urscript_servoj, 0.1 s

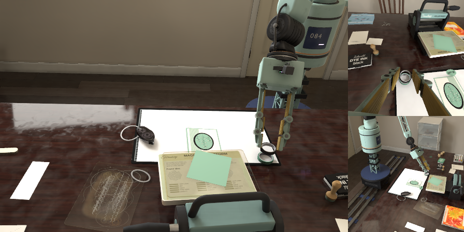R joints 31 61 89 -58 -13 -136, 975 -497 73, 60 -15 -78, -24 -97 0, 47. Torso joints 162. Base. Camera 1682 -832 644, -82 5 -57, 3 100 4
servoj([0.5424, 1.0576, 1.5521, -1.0157, -0.2182, -2.3716])
rq_move(188)
set_torso([0.162])
set_base([0.000, 0.000, 0.0000])

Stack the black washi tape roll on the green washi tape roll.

servoj([0.5424, 1.0674, 1.5483, -0.9946, -0.2213, -2.3934])
set_base([0.000, 0.000, -0.0001])
